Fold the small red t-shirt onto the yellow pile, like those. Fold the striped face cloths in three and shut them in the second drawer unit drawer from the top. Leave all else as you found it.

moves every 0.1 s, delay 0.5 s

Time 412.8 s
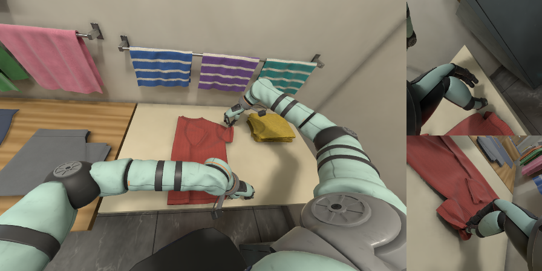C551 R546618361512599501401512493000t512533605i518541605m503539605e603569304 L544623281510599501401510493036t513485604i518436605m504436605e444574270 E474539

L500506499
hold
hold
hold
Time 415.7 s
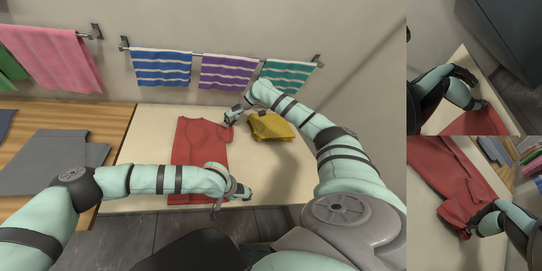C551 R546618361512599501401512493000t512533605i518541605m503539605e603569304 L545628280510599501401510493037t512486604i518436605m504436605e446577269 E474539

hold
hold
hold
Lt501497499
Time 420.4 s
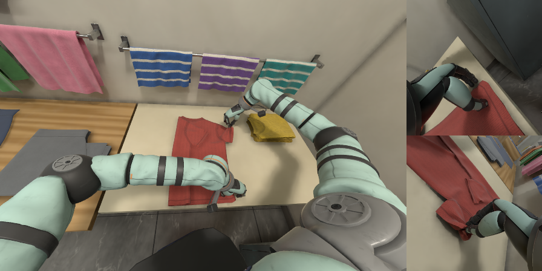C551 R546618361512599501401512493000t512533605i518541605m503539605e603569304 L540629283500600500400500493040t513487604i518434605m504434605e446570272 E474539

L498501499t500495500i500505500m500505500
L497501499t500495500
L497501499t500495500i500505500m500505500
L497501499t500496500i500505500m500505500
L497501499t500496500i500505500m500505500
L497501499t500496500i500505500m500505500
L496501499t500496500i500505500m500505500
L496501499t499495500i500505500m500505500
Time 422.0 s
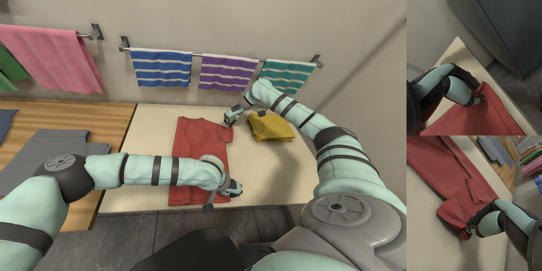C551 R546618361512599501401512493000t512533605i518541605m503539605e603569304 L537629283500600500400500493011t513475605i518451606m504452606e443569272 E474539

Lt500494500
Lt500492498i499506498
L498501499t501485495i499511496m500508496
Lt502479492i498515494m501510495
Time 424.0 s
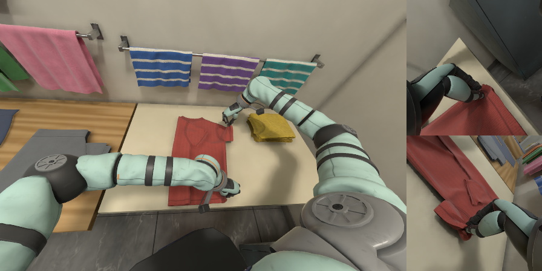C551 R543614360518598502402518493000t512533605i518541605m503539605e601567306 L535626283504600500400504493000t514471606i519458605m507459607e438569271 E474539

R481491496501500495500 L491496498501500494500
R480492497501500495500 L491497498500500494500
R481494497500500495500 L492497498500500495500
R484495497500500496500 L494498498500500496500
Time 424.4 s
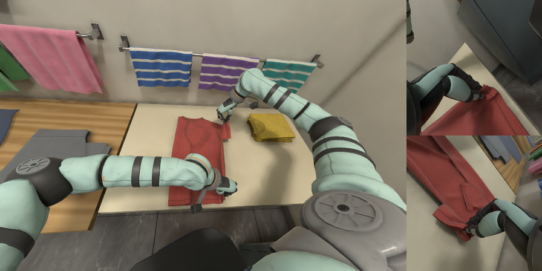C551 R536609359526596502404526494000t512533605i518541605m503539605e596564310 L532623283513599501401513493000t514471606i519458605m507459607e431572269 E474539

R488496498501500497500 L496498498500500497500
R494498498 L498498498500500498500
hold
hold
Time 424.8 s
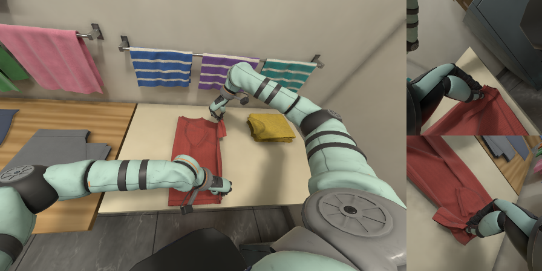C551 R528606358534594503406534494000t512533605i518541605m503539605e589562315 L528621283522597502403522493000t514470606i519458605m507459607e425575266 E474539

hold
hold
hold
R499499499
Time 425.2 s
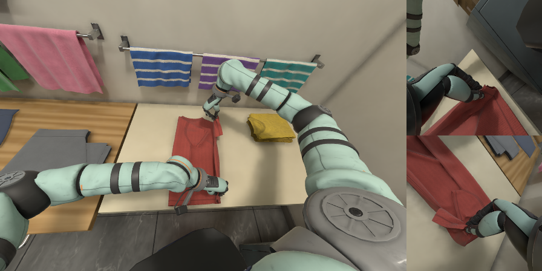C551 R524605358538593503408538494000t512533605i518541605m503539605e586562316 L527621283526597502404526493000t514470606i519458605m507459607e423576265 E474539

hold
hold
hold
hold
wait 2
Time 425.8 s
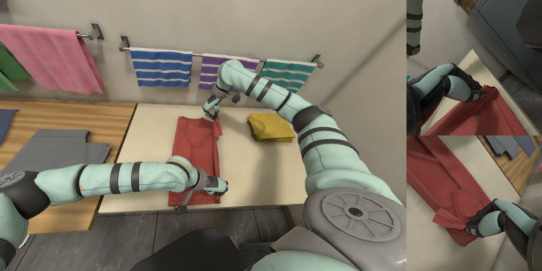C551 R524605358537593503407537494000t512533605i518541605m503539605e586562316 L527621283526597502404526493000t514470606i519458605m507459607e423576265 E474539

hold
R495499498500500498500 L499499498500500499500
R490500498500500497500 L497499498
R484502498500500496500 L495499498501500498500
R481504497501500494500 L494499498501500497500
R480505496501500494500 L494499498500500496500
R480506497501500494500 L494499498500501496500
R480507497500500494500 L494499498500500497500
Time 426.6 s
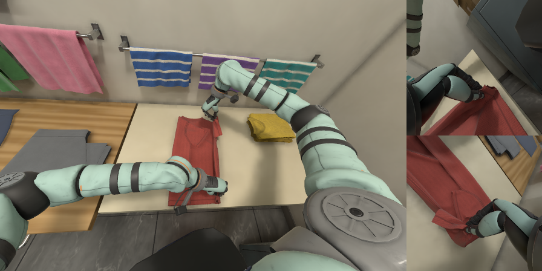C551 R522606358540592503408540494000t512533605i518541605m503539605e584562317 L527621282527596502404527493000t514470606i519458605m507459607e422576264 E474539

R481507497501500494500 L495500498500500497500
R481507497501500494500 L495500498500500496500
R482508497501500494500 L494500498500500496500
R482510497501500495500 L494500498501500497500
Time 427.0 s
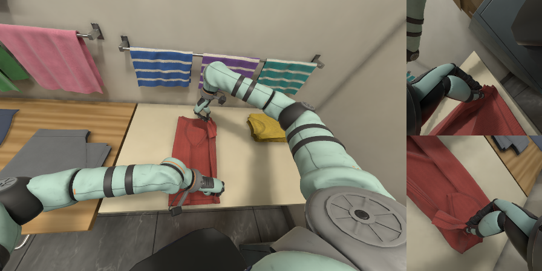C551 R514609357548588503412548494000t512533605i518541605m503539605e574563320 L524621282532595502405532494000t514470606i519458605m507459607e419578262 E474539

R483511497501500495500 L494501498501500497500
R484511497501500495500 L494502498500500496500
R484512497501500495500 L495502498500500496500
R484512497501500495500 L495502498501500497500
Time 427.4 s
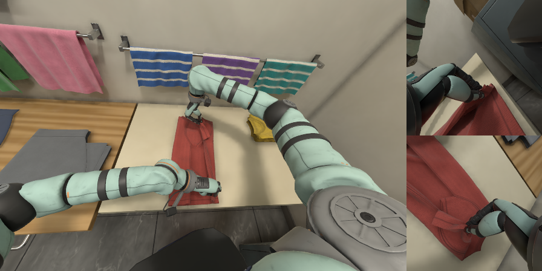C551 R506613357556583503417556494000t512533605i518541605m503539605e563564322 L522622282537593502407537494000t514470606i519458605m507459607e416580259 E474539

R486512498501500495500 L495503498500500497500
R489510498 L497502498500500497500
R492507498501499498500 L498501498
hold
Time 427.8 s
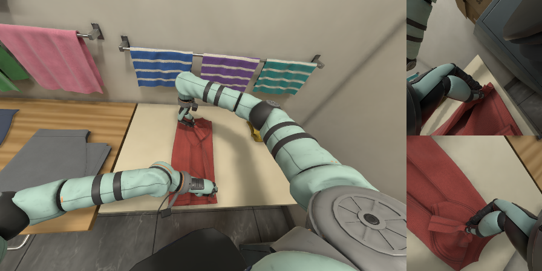C551 R499619356562578503422563495000t512533605i518541605m503539605e553566322 L520623282542591503409542494000t514470606i519458605m507459607e413583256 E474539

hold
R500498498
R500499498500500500500
hold
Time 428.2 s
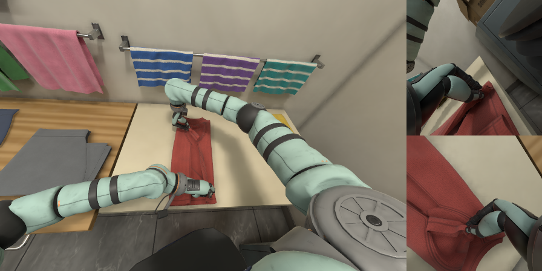C551 R494624356567574504426567495000t512533605i518541605m503539605e545568321 L518625282545589503411545494000t514470606i519458605m507459607e412586253 E474539

R500498499
hold
hold
Lm497509495
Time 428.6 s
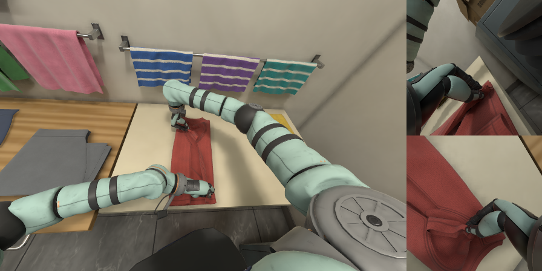C551 R494624356567574504426567495000t512533605i518541605m503539605e544569321 L518625282545589503411545494000t514470606i519458605m507459607e412586253 E474539

Rt504521491i498489495m501499498 Lt500486494i498508496m497505496
Rt501493500i500514502m500522502 Lt500499498i499494500m498492498
Rt501470500i501536501m500536501 L500499499t500509499i500484500m500483499
Rt501464500i499532500m500535499 Lt500512500i499483501m500483499
Rt500473499 Li499486499m500487499
Rt500488499i498514498m501514499 Li499494500m500494500
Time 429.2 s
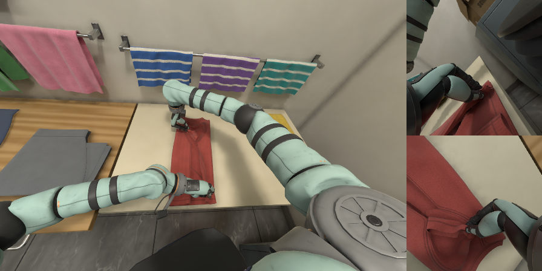C551 R494624356567574504426567495000t512533605i518541605m503539605e544568321 L518625282545589503411545494000t513470606i519458605m504459607e412586253 E474539

Ri499513498m501512499 Lt500502500m500498500
Rt500499500i499514498m501512499
Ri499514497m501512499
Ri499514498m501512500
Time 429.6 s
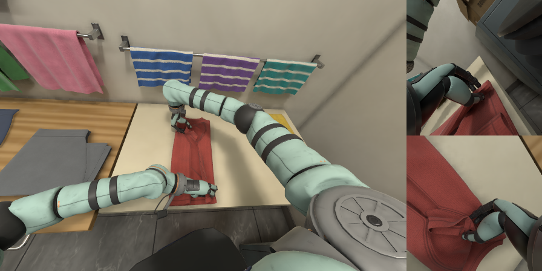C551 R494624356567574504426567495050t513506605i519568607m503570606e544568321 L518625282545589503411545494023t513479605i518443606m504443605e412586253 E474539

Ri499514497
Ri500515498m500512500
R500501498499500502500i500515497m500512500 L500498500500500501500
R502500498499500504500i500515497m500512500 L500498500500500503500
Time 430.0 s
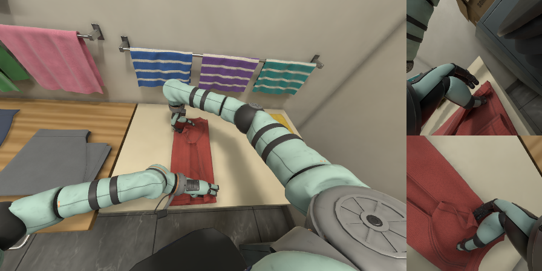C551 R494623356567574505426567495062t513500605i518573606m503575604e544568321 L518625282545589503411545494029t513482605i517440606m504439605e411587254 E474539

R504499498499500507500i500514497m500511499 L500499499499500505500
R505498497499500510500i500513497 L500499499499500506500
R506497497499500511500 L501498499500500507500
R506496497499501511500i500506499m501504500 L501499499500500507500
R506496496499501511500i501501500m501500501 L500499499500500507500
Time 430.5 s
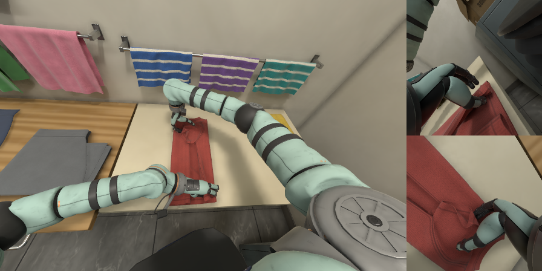C551 R494623356565576504424565495066t513500605i517577605m503578605e546568322 L518625282544590503410544494030t513482605i517440606m504439605e412585255 E474539

R506496496499500511500i500493502m500495501 L500498498499500507500
R506497497499500511500i500490502m500492501 L501499498499500507500
R505498497499500511500i500491502m500493500 L501499499500500507500
R505498497499500511500m500496500 L500499499500500506500
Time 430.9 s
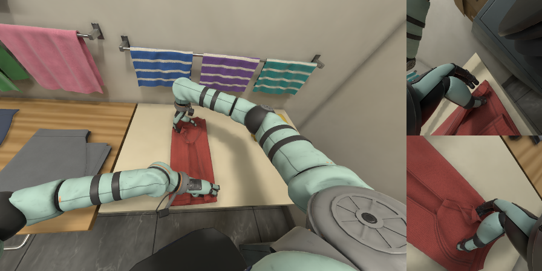C551 R496622355552585503415553494076t513500605i517589603m503587604e557570321 L518625282535594502407535494030t513482605i517440606m504439605e414580258 E474539

R505499497499500511500 L500499498500500505500
R505500497499500511500 L500499498500500505500
R504500497499500511500 L500499498500500505500
R504500497499500512500 L500499499500500505500
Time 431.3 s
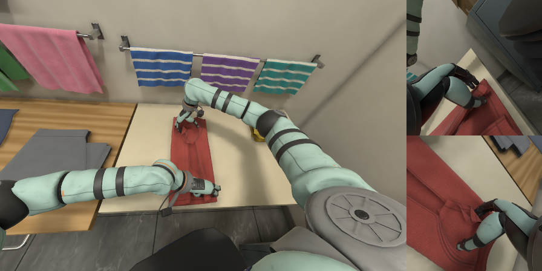C551 R498622354537593502407537494070t513500605i517582605m504582605e566573319 L518626282525597501403525494030t513482605i517440606m504439605e416576262 E474539

R504501497499500512500 L500499499499500505500
R504502497499500511500 L500500498499500505500
R504503497499500511500 L500499498500500505500
R503503497500500509500 L500499498500500504500
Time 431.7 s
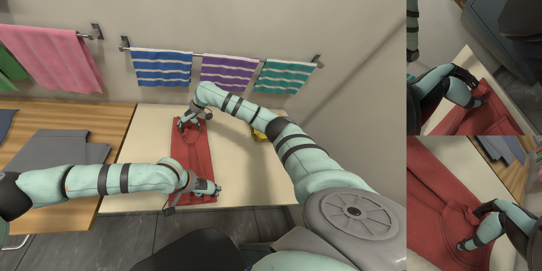C551 R499622353521598501402521493067t513500605i518579605m504579605e574577316 L518626282517599501402517494030t513482605i517440606m504439605e419572264 E474539

R502502497500500506500 L500499498500500503500
R501500498500500503500
R500499498500500501500
hold
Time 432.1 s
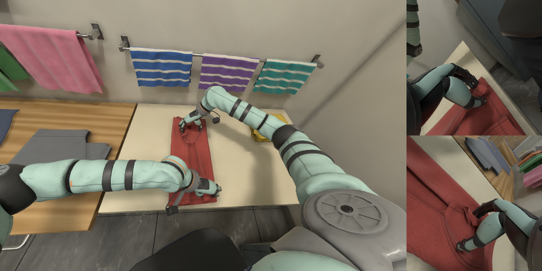C551 R500623353503600500400503493067t513500605i518579605m504579605e580582312 L518626282509600500401509493030t513482605i517440606m504439605e421569267 E474539

hold
R498497500500500501500 L498498499500500502500
R496496501500500502500 L497498499500500505500
R493496501500500504500 L496498498500500508500
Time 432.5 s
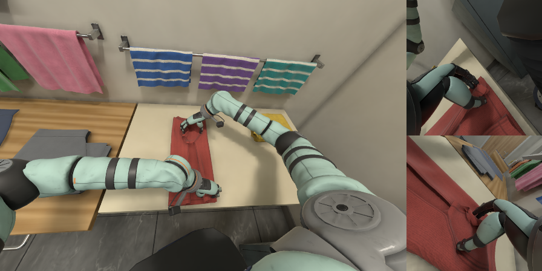C551 R501624352495600500400495493067t513500605i518579605m504579605e582584310 L518626281506600500400506493030t513482605i517440606m504439605e422568267 E474539

R490496501500500505500 L494497497499500510500
R488496502500500505500 L493497498499500511500
R488496502500500504500 L492497498500500511500
R486497501500500503500 L490498498500500508500
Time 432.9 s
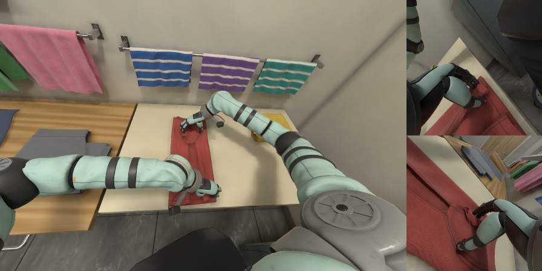C551 R500624352493600499400493493067t513500605i518579605m504579605e582584310 L517626282502600500400502493030t513482605i517440606m504439605e423566268 E474539

R484498501500500503500 L489498498499501505500
R483498500 L487498497499501503500
R483498500 L487498497500500502500
R483498500500500501500 L487498498500500502500
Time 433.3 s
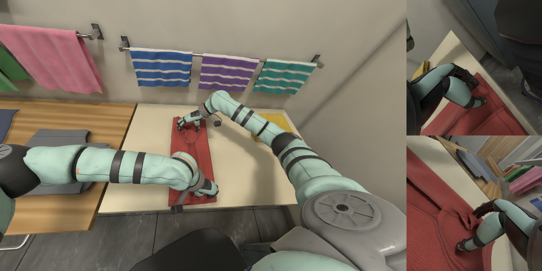C551 R495623354486599499401486493067t513500605i518579605m504579605e578586310 L513626281486599499401486493029t513482605i517440606m504439605e427559271 E474539

R483497499 L488499498500500502500
R483497498 L489498498
R483497499 L490497498
R483497498 L490496498
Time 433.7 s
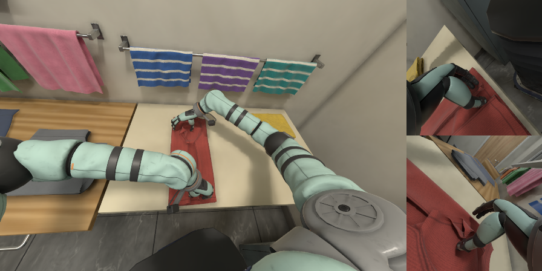C551 R488623354484599498402484493067t513500605i518579605m504579605e573587312 L508625280481598499402481494030t513482605i517440606m504439605e425556271 E474539

R483495498501501500500 L489495498500499500500
R486493498500504499500 L488493499501497498500
R490490498500506497500 L488490500501495496500
R493487498500507496500 L489487501501493495500
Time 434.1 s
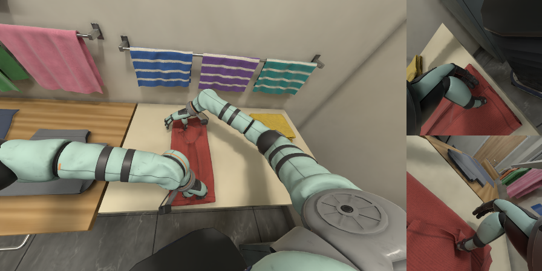C551 R480622355483598498402483493067t513500605i518579605m504579605e566587313 L503625280479598499402479494030t513482605i517440606m504439605e421555270 E474539

R495485498500507497500 L490485502501493495500
R497483498500506497500 L491484503501494496500
R498483498499505497500 L493485504501494496500
R498486499499504498500 L495487503501495497500
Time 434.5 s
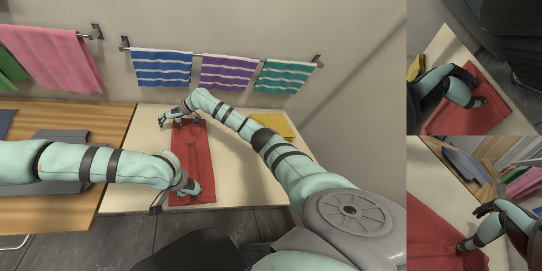C551 R474620354485599499401485498067t513500605i518579605m504579605e562585314 L498622280482598499402482490029t513482605i517440606m504439605e415553267 E474539

R499490499500503498500 L496491501501497498500
R500494499500502499500 L498495500
R500497498
hold
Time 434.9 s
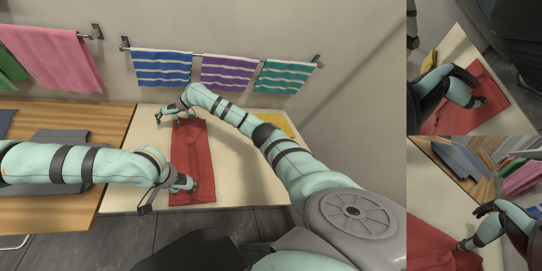C551 R473614354490599499401490508067t513500605i518579605m504579605e562581317 L495616282489599499403489480029t513482605i517440606m504439605e408551263 E474539

hold
L502498500t500502500i500498500m500498500
L505499501500501499500t500508500i500492500m500492500
L508500502500503498500t500513500i500487500m500487500
